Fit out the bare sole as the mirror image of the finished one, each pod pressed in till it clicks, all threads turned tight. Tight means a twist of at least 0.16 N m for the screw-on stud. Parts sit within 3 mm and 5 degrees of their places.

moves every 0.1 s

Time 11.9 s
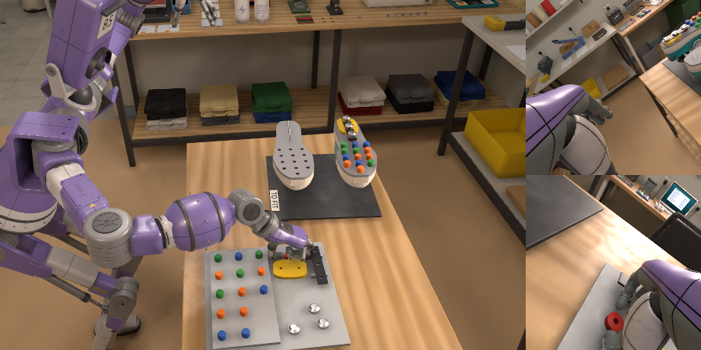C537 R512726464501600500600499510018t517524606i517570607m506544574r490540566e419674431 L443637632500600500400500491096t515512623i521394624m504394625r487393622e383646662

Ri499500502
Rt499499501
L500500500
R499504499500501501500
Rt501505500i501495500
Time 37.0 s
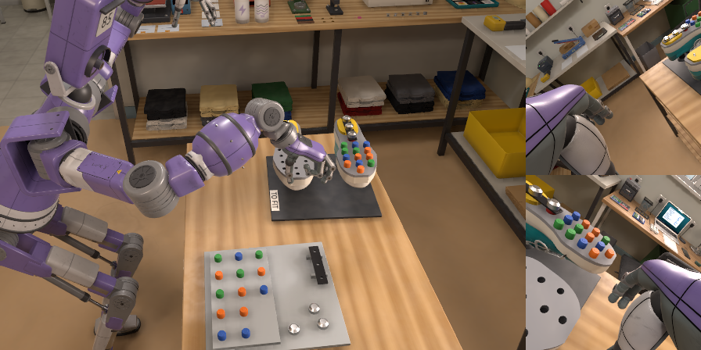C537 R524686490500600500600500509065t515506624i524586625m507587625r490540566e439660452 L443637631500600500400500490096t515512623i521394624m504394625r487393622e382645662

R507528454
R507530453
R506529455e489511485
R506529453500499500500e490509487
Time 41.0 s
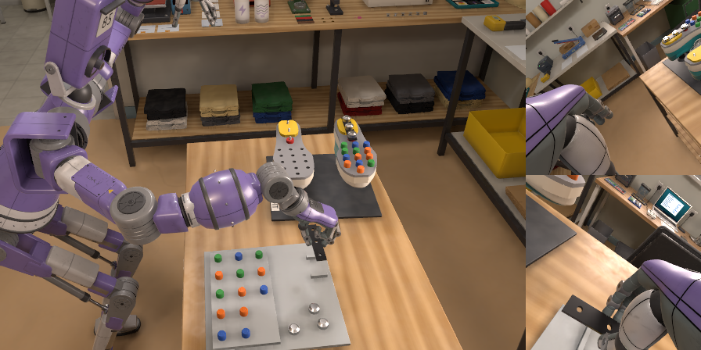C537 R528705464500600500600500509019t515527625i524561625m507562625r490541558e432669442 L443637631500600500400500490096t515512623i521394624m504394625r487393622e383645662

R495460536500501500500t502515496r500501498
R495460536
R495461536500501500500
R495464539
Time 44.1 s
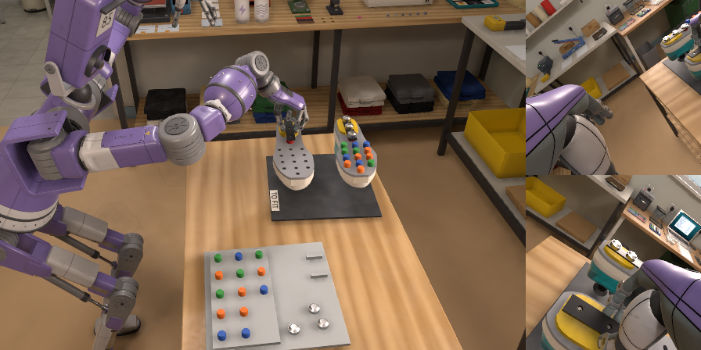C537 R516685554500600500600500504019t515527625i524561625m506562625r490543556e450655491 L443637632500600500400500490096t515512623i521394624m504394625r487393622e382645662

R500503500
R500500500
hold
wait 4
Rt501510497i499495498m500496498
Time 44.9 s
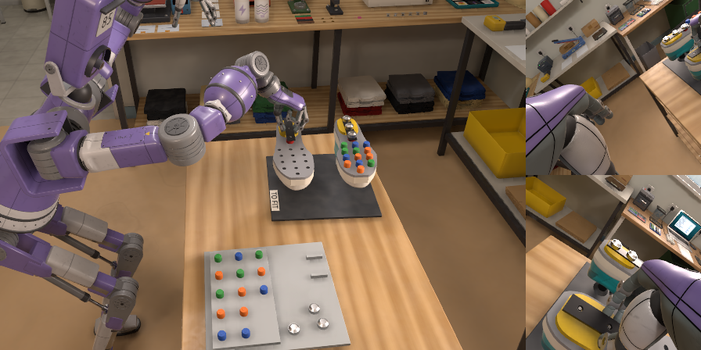C537 R516685554500600500600500504019t515527624i524561626m506562625r490543556e450655491 L443637631500600500400500490096t515512623i521394624m504394625r487393622e382645662

Rt500502500i500499500m500499500
Rt500499500i500501500m500501500
Rt500499500i500501500m500501500
Rt500498500i500502500m500502500
Rt500498500i500503500m500503500
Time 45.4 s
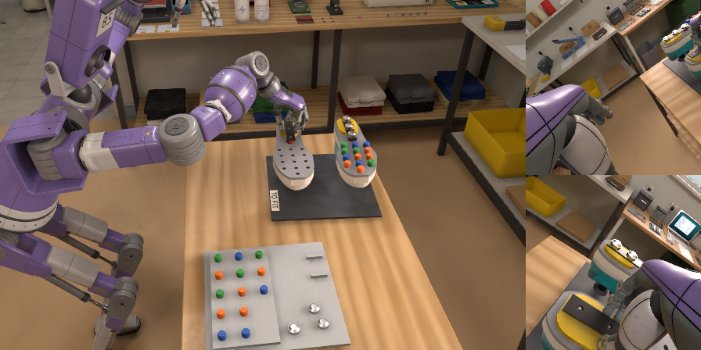C537 R516685554500600500600500504023t515525625i524563626m506564626r490543556e450655491 L443637631500600500400500490096t515512623i521394624m504394625r487393622e382645662

Rt500494500i500508500m500508500r500499502
Rm500506500r500499505
Ri500504500r500499505
Rt500499500r500499506
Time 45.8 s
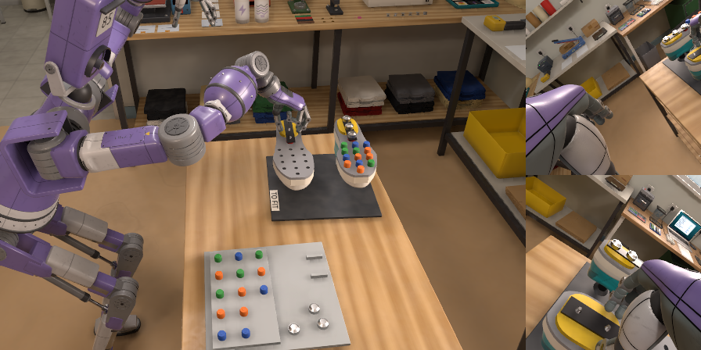C537 R516685554500600500600500504036t515520625i524571626m506570626r490542560e450655491 L443637631500600500400500490096t515512623i521394624m504394625r487393622e382645662

Rt500502500r500499505
Rt500503500r500499504
hold
hold
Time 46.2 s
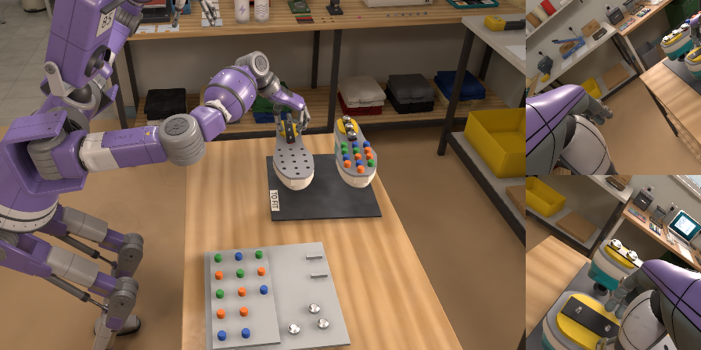C537 R516685554500600500600500504033t515522625i524571626m506570626r490540566e450655491 L443637631500600500400500490096t515512623i521394624m504394625r487393622e382645662

R500498500t500501500
R500493500t500501500
R500489498
R501488491
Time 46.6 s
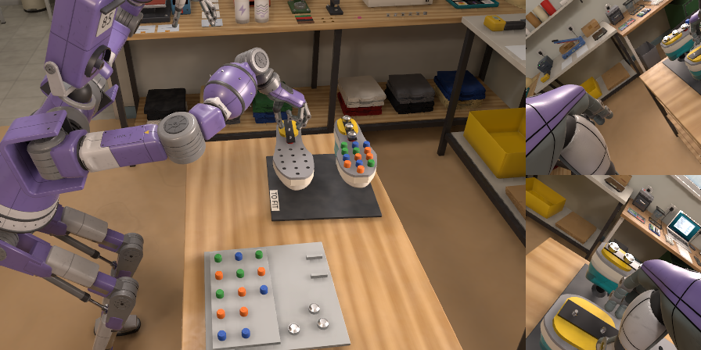C537 R516682553500600500600500504033t515523625i524571626m506570626r490540566e450654491 L443637632500600500400500490096t515512623i521394624m504394625r487393622e382645662

R501490484
R501494483
R501498485
R500500492
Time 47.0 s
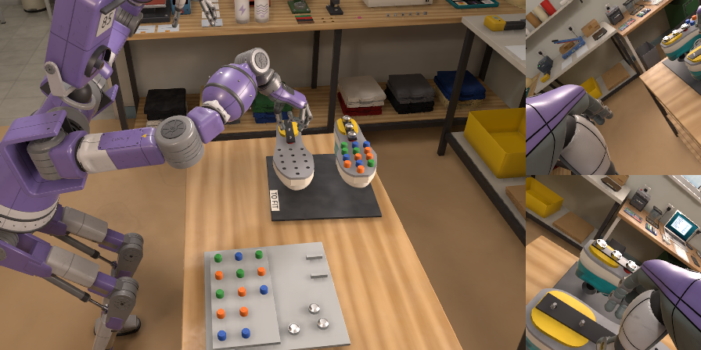C537 R516680546500600500600500504033t515523625i524571626m506570626r490540566e450653486 L443637631500600500400500490096t515512623i521394624m504394625r487393622e382645662

hold
hold
hold
Rt500498500i500503500m500499499
Rt500489502i498513502m499487491
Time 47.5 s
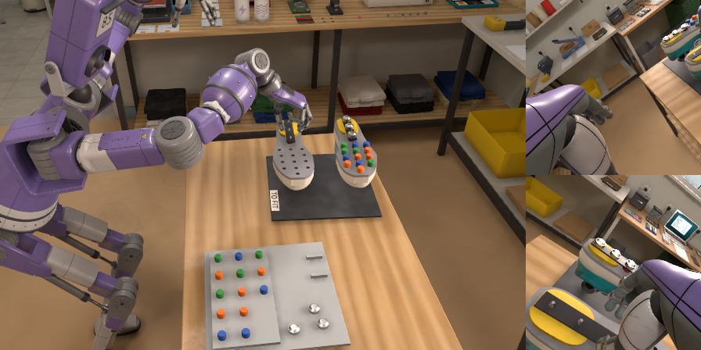C537 R516680546500600500600500504034t515522625i524573626m506569625r490540566e449653485 L443637631500600500400500490096t515512623i521394624m504394625r487393622e382645662

Rt500477501i496525501m499478475
Rt500471498i495528498m500476460
Rt500476497i494521496m501488462
Ri495511497m501497477
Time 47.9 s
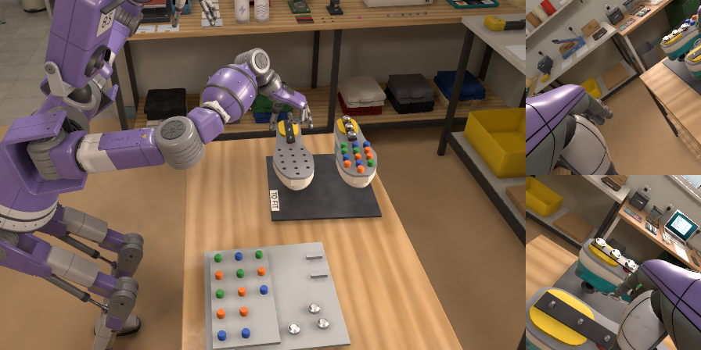C537 R516680546500600500600500504068t515491624i518604624m506544580r490540566e449653485 L443637631500600500400500490096t515512623i521394624m504394625r487393622e382645662

Rm501500490
hold
Rt500505501i499499500
R501498488t500511501i499493502
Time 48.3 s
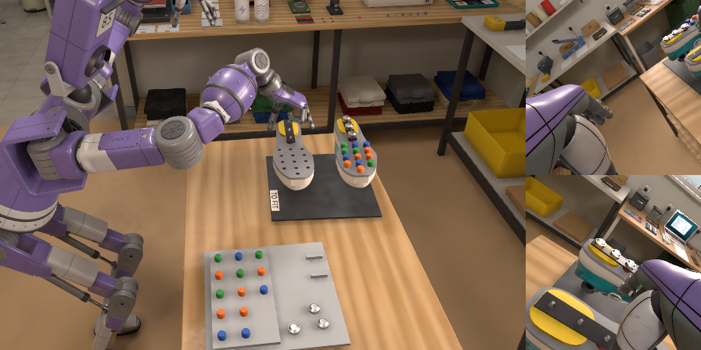C537 R516680545500600500600500504068t515491624i515604624m506544575r490540566e450653485 L443637632500600500400500490096t515512623i521394624m504394625r487393622e382645662

R503497472t500515501i500489502
R503498457500501500500t500513500i500489500e495500467
R504500448t500512500i500494499
R504501444t500513500i500497498
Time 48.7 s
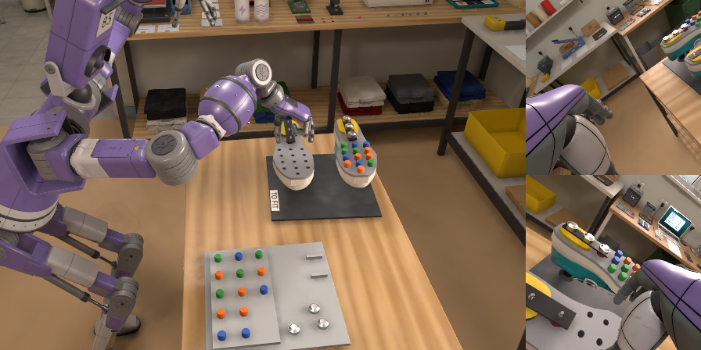C537 R518679526500600500600500503043t515508624i515590626m506544575r490540566e447654472 L443637631500600500400500490096t515512623i521394624m504394625r487393622e382645662

R504503445t500507500i500494499
R504503445t500505500i500489500
R504503446t500503500i500488500e485502467
R504507445500501500500i500495500
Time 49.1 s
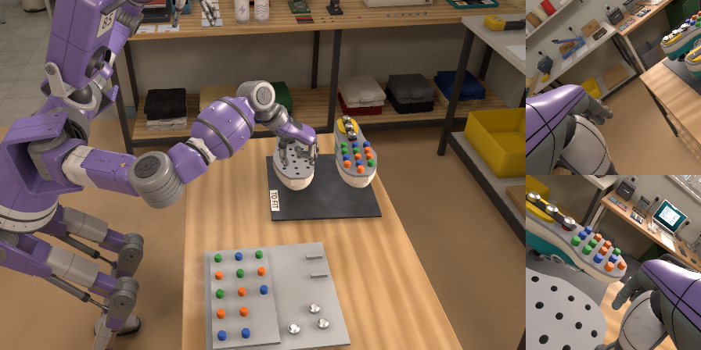C537 R519681501500600500600500503030t515516624i515578625m506544575r490540566e441657456 L443638632500600500400500490096t515512623i521394624m504394625r487393622e382645662

R504514446t500502500i500497500
R504518448t500502500i500496500m500500499
R504520448t500499500i500499500
R504521448500501500500t500501500
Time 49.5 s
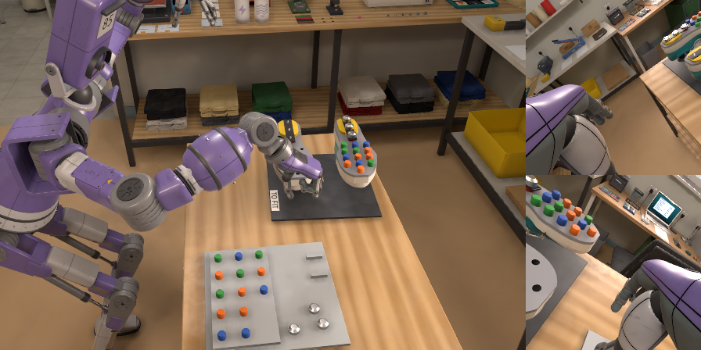C537 R521689478500600500600500502028t515517624i515576625m506544574r490540566e434662444 L443637631500600500400500490096t515512623i521394624m504394625r487393622e382645662

R504521449i500501500e483507481
R503522448t500501500m500500501
R503521448
R504522448
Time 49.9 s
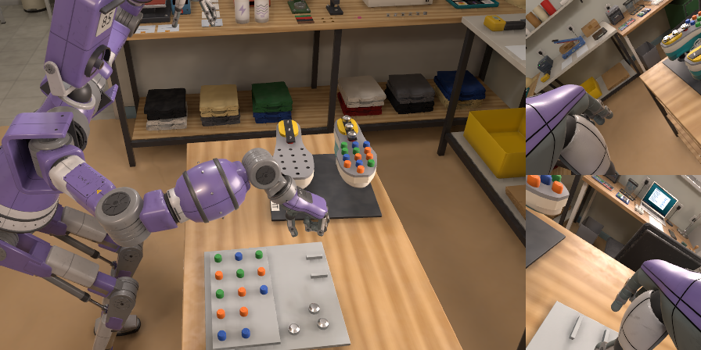C537 R522698455500600500600500502028t515517624i515577625m506544575r490540566e427666437 L443637632500600500400500490096t515512623i521394624m504394625r487393622e382645662

R504521448500501500500
R504521449
R504521449
R503521455
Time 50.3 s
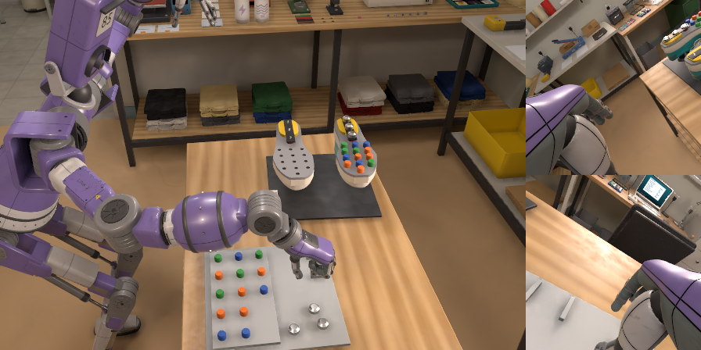C537 R523707432500600501600500501028t515517624i515577625m506544575r490540566e426669436 L443637631500600500400500490096t515512623i521394624m504394625r487393622e382645662

R502521465
R502515477
hold
R500500500
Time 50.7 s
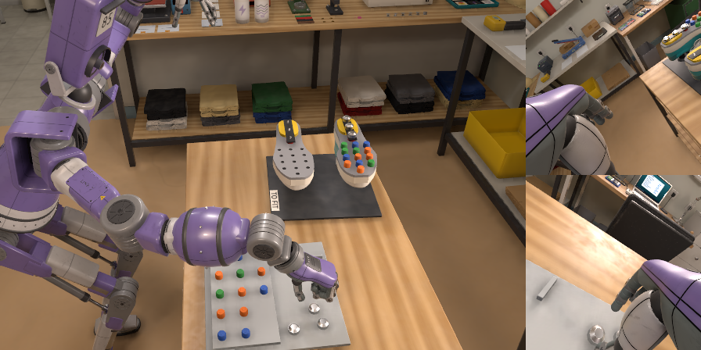C537 R524712425500600501600500501028t515517624i515577625m506544575r490540566e428671438 L443637631500600500400500490096t515512623i521394624m504394625r487393622e382645662

hold
Rt500501500i500499500
R501507500t500505500i500495500
R501516500t500501500i500499500
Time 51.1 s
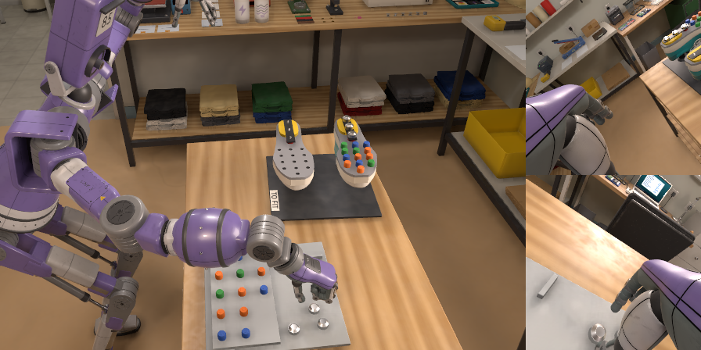C537 R524715425500600500600500501024t515520624i515574626m506544575r490540566e428671438 L443637632500600500400500490096t515512623i521394624m504394625r487393622e382645662

R501519500t500505499i500495499m500500499
R500516500499501500500t500502500i500497500e499504499
R500511500t500504499i500495499e499502499
R500508499500500500500t500499500i500501500e500500500
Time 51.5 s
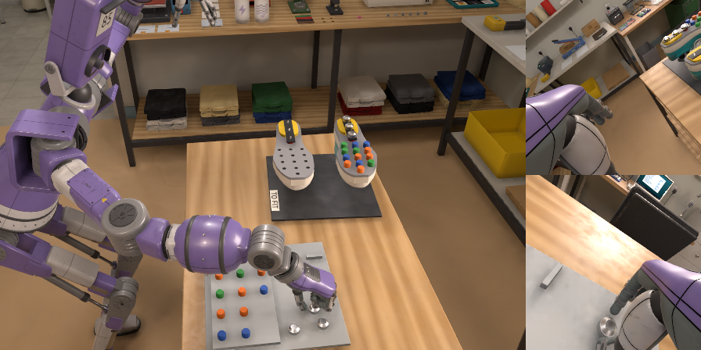C537 R524721425500600500600500500019t515523624i515570625m506543574r490540566e428674438 L443637631500600500400500490096t515512623i521394624m504394625r487393622e382645662

R500505500t500502500i500498500e500501500
Rt500507499i500494499m500500498r500500498
Rt500512498i501488498m500500497r500500497
Rt501511498m500500497
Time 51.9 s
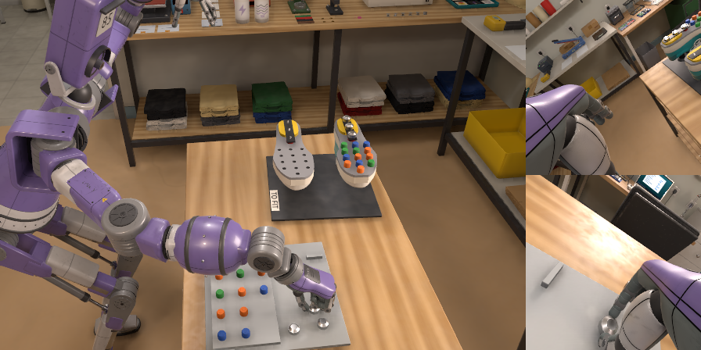C537 R524721425500600500600500500010t515529623i516563624m507543571r490540563e428674438 L443637632500600500400500490096t515512623i521394624m504394625r487393622e382645662

Rt500504500i500497500m500500497r500500497
Rt500505499i500496499m500500497r500500497
Rt501508498i501493498m500500497
Rm500500497r500501497
Rt501510498i502491498m500500497
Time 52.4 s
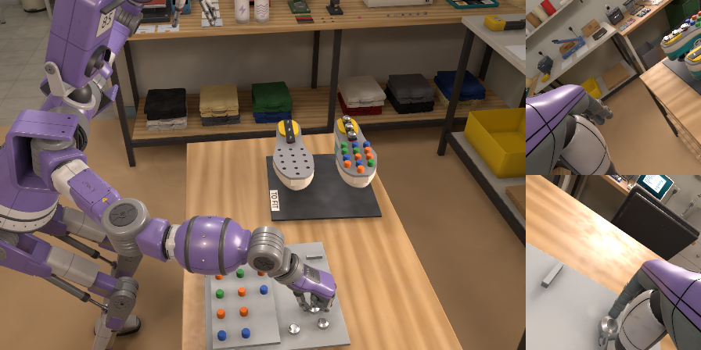C537 R524721425500600500600500500009t515529623i516563624m507544567r490541560e428674438 L443637632500600500400500490096t515512623i521394624m504394625r487393622e382645662

Ri501491498m500500497r500501497
hold
Rt501511498i501491498m500501498r500501498
R500500500i501490497
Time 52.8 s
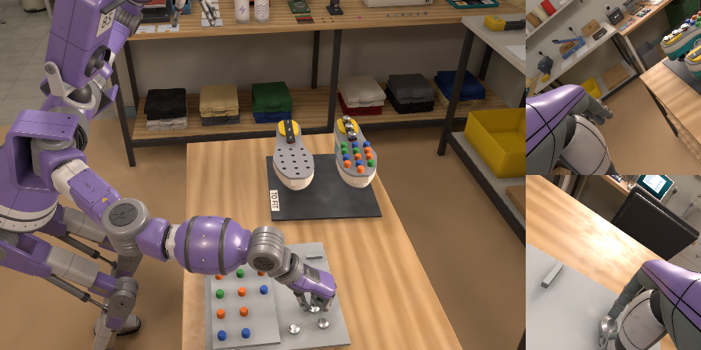C537 R524721425500600500600500500009t515529624i516563624m507544564r490542557e428674438 L443637632500600500400500490096t515512623i521394624m504394625r487393622e382645662

R500497500
R500491500
R500483500
R499479514500498500500
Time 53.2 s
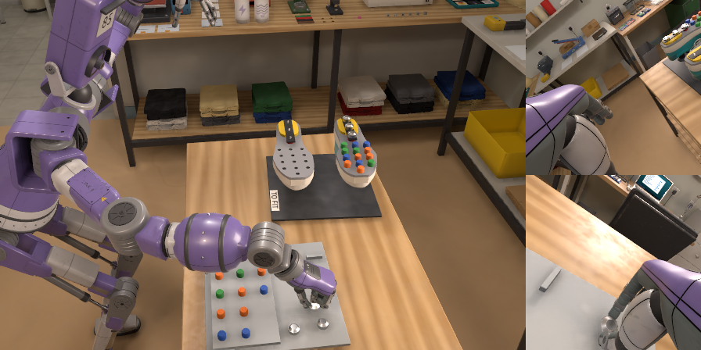C537 R524717425500600500600500500009t515530624i515563624m507545563r490542556e428672438 L443637631500600500400500490096t515512623i521394624m504394625r487393622e382645662

R498478533500496500500
R497478544500495500500
R496478547500495500500
R497477549500495500500
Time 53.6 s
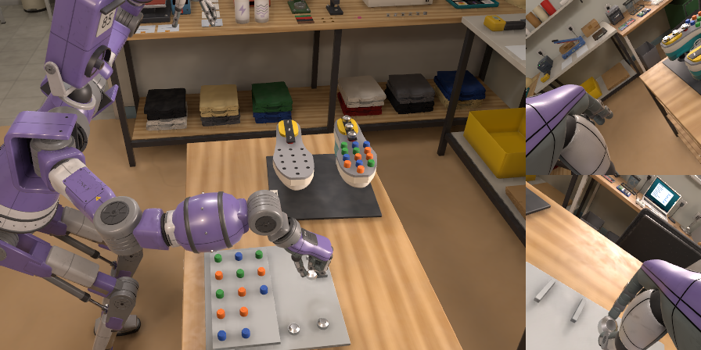C537 R523708442500600499600500507009t515530624i515563624m507545563r490543556e425670436 L443637631500600500400500490096t515512623i521394624m504394625r487393622e382645662

R497476549501495500500e503490503
R496477548501495501500
R496477548500494501500
R497477549500494500500
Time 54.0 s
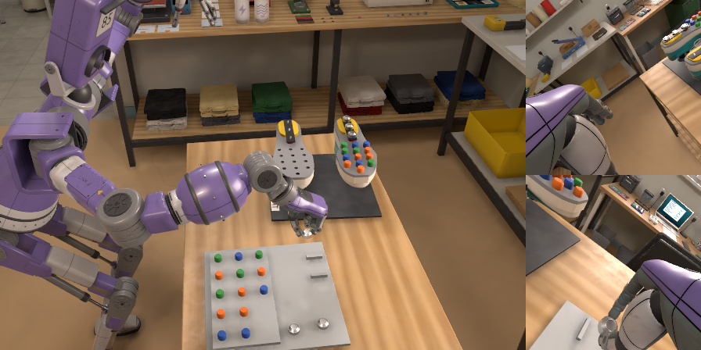C537 R521697463500600499599500515009t515530624i515563624m507545563r490543556e428666438 L443637631500600500400500490096t515512623i521394624m504394625r487393622e382645662

R497478547501495500500
R497477548501495500500
R496477548500495500500e515487518
R496478548500494501500e513486519
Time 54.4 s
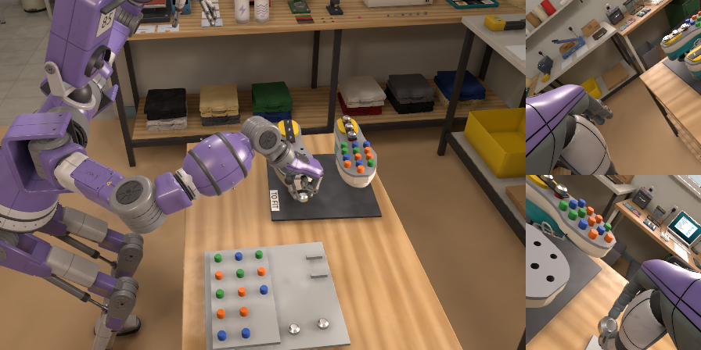C537 R520687484500600500597500522009t515530624i515563624m507545563r490543556e434662445 L443637631500600500400500490096t515512623i521394624m504394625r487393622e382645662

R496478550500494501500
R497484549500495500500
R497491551500495500500
R496495553501495500500
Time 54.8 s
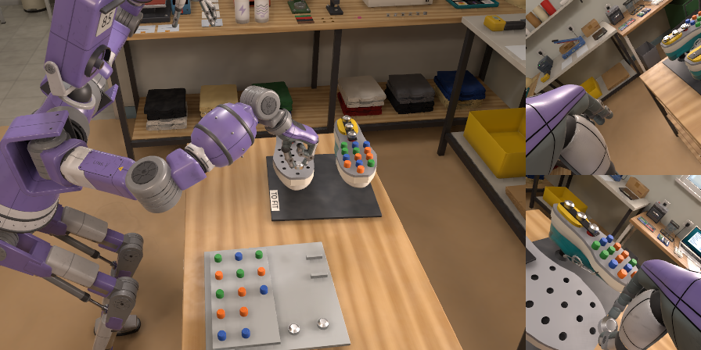C537 R519680507500600500595501531009t515530624i515563624m507545563r490543556e441658456 L443637631500600500400500490096t515512623i521394624m504394625r487393622e382645662

R496496554501495500500e513492528
R496496554500494500500
R496496554500494500500
R497496553500495499500
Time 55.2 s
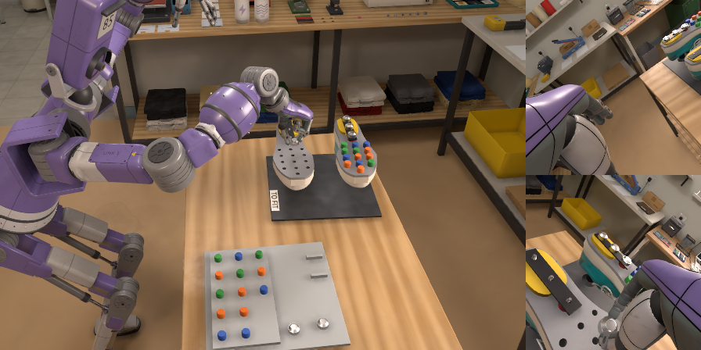C537 R517678531499600500592501539009t515530624i515563624m507545563r490543556e446655469 L443637631500600500400500491096t515512623i521394624m504394625r487393622e382645662

R496498553500495499500
R496499553501495500500r500501500
R497500552501495500500t500511496e504494540
R497505546500495499500
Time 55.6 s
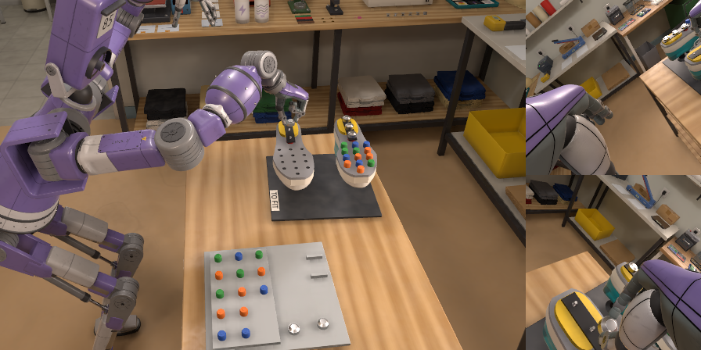C537 R516678554499600500589500546009t515530624i515563624m507545563r490543556e450653487 L443637631500600500400500490096t515512623i521394624m504394625r487393622e382645662

R497512536500495499500
R498512520500496500500
R500504507
R500501501
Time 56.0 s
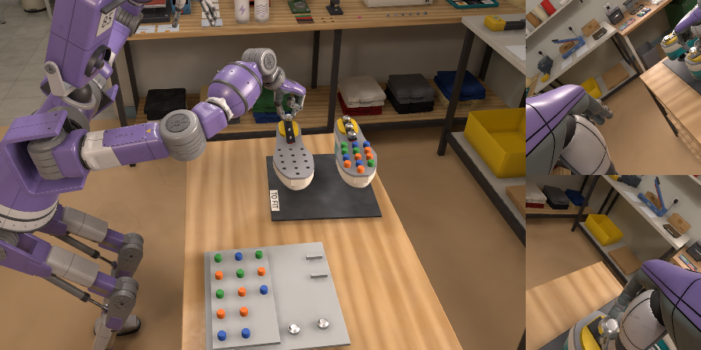C537 R515681564500600500586500550009t515530623i515563624m507545563r490543556e450654495 L443637632500600500400500490096t515512623i521394624m504394625r487393622e382645662

hold
hold
hold
R499501500
R498502500
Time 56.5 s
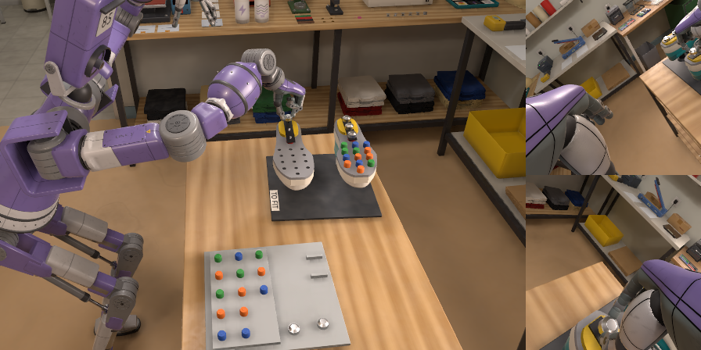C537 R515682565500600500586500551009t514530623i515563624m507545563r490543556e450655495 L443637631500600500400500490096t515512623i521394624m504394625r487393622e382645662

R499503500
R500504500
R500504500
R500504500
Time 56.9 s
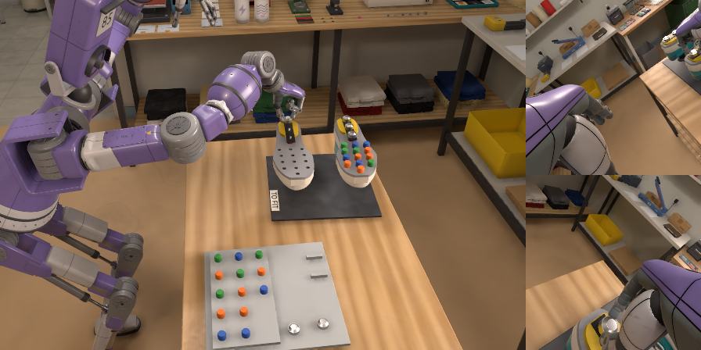C537 R515684565500600500586500550009t514530623i515563624m507545563r490543556e450656494 L443637631500600500400500490096t515512623i521394624m504394625r487393622e382645662

R500503500
R500503500t502511497
R500500500
hold
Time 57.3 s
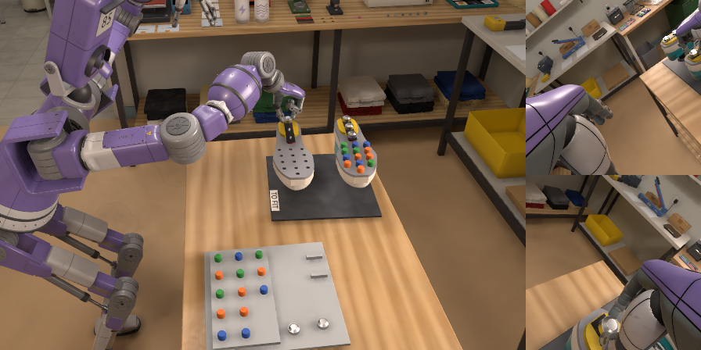C537 R515684564500600500586500550009t515530623i515563624m507545563r490543556e450656494 L443637631500600500400500490096t515512623i521394624m504394625r487393622e382645662

hold
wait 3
R500501500500506500500
R500501500500513500500
R500501500500519500500
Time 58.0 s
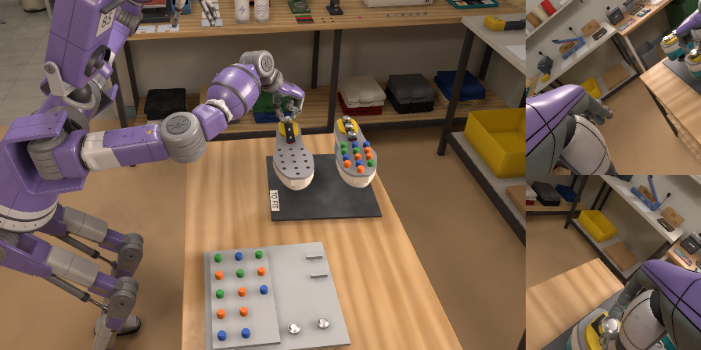C537 R515684564500600500591500542009t514530623i515563624m507545563r490543556e450655495 L443637631500600500400500490096t515512623i521394624m504394625r487393622e382645662

R500501500500523500500
R500501501500525500500
R500501500500527500500
R500501500500527500500
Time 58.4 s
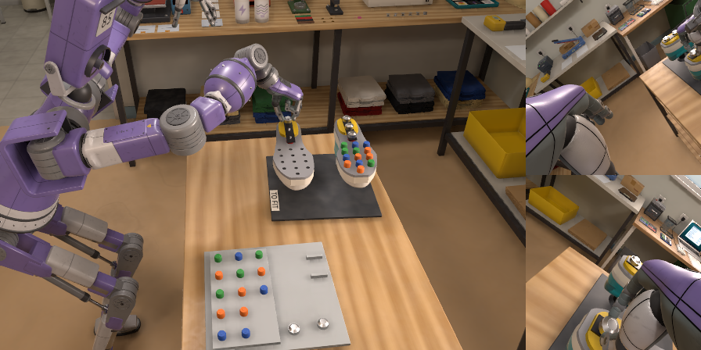C537 R515684564500600501600500506009t514530623i515563624m507545563r490543556e450653501 L443637631500600500400500490096t515512623i521394624m504394625r487393622e382645662

R500501501500527500500
R500501501499524500500e494490525 Le500500500
R500501500499520501500e492487523
R500501500500512500500t504511498
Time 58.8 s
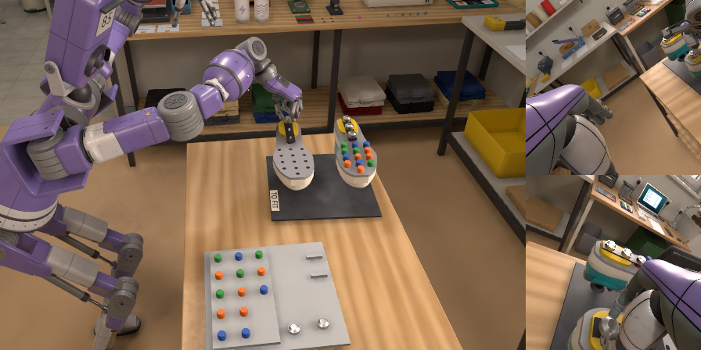C537 R515684564500600500595500470009t514530623i515563624m507545563r490543556e447649511 L443637631500600500400500490096t515512623i521394624m504394625r487393622e382645662

R500501500500504500500
hold
R500501501
Rt501508498i501492498
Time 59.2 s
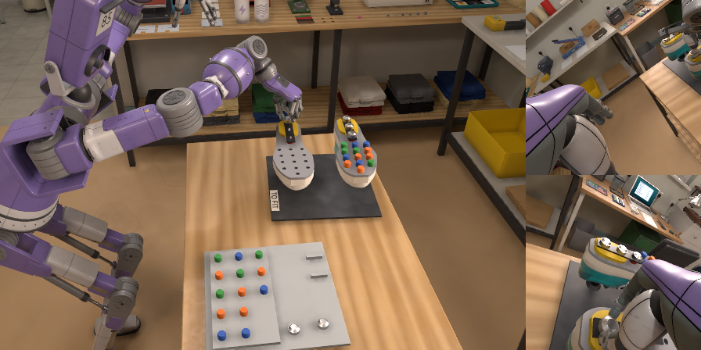C537 R515684564500600500594500466009t515530624i515563624m507545563r490543556e447649513 L443637631500600500400500490096t515512623i521394624m504394625r487393622e382645662

R500503500t500503499i500497499
R500504500t500499500i500501500
R496503502500497500500t500498500i500501500
R491502501500494500500t500498500i500501500
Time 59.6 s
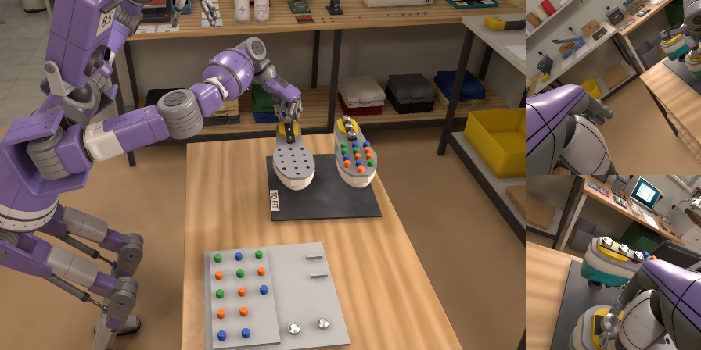C537 R514684565501600500595499468013t515529624i515568625m507545563r490543556e447650511 L443637632500600500400500490096t515512623i521394624m504394625r487393622e382645662

R488501493500492500500t500497500i501500500
R489501485500492501500
R507501485500493501500i501494499
R525501491500493501500i500494498
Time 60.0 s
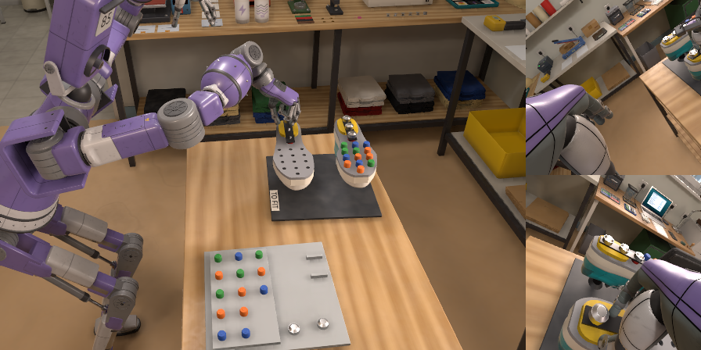C537 R514685559500600500598500479014t515526624i516566625m507545563r490543556e449650502 L443637631500600500400500490096t515512623i521394624m504394625r487393622e382645662

R520501505500493500500
R506500519500493500500t500499500i499501500m500499505r500498504
R503499524500493500500i500503501m500499506r500498505
R503499526501493499500t507500501
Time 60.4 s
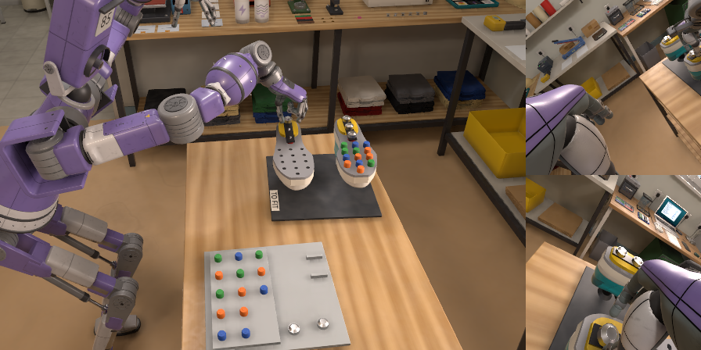C537 R518685566499600500599501489022t508518624i515567624m507543568r490541560e448651509 L443637631500600500400500490096t515512623i521394624m504394625r487393622e382645662

R489500519501493499500t511506501i500501501e500497501
R475500506500493500500t508508500r500500501e504497478
R482499489500493500500t501502499m500500502r500499502e505499469
R496499480500493500500t498500500i500501500r500499503
